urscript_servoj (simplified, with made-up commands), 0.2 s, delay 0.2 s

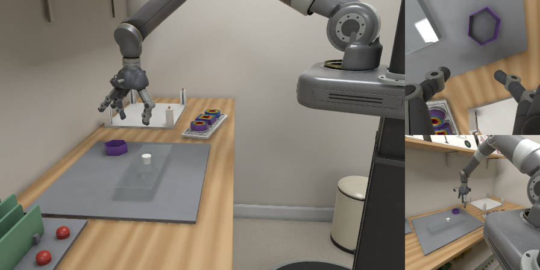R joints 3 56 19 76 -37 57 9, 727 102 123, 5 0 -100, 100 -4 5, 79, tips 0 -52 176, 30 124 157, 0 50 178, -30 122 159. Torso joints 842. Camera -11 1010 472, 43 -83 -35, -89 -46 -1
servoj([0.0509, 0.9690, 0.3355, 1.3322, -0.6470, 0.9981, 0.1636])
rq_move(122)
set_thumb([0.000, -0.052, 0.176])
set_index([0.030, 0.124, 0.157])
set_middle([0.000, 0.050, 0.178])
set_ring([-0.030, 0.122, 0.159])
set_torso([0.842])

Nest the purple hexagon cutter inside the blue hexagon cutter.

servoj([-0.0875, 1.0979, 0.3057, 1.1241, -0.6512, 1.0741, 0.2373])
rq_move(121)
set_thumb([0.000, -0.053, 0.176])
set_index([0.030, 0.124, 0.158])
set_ring([-0.030, 0.126, 0.156])
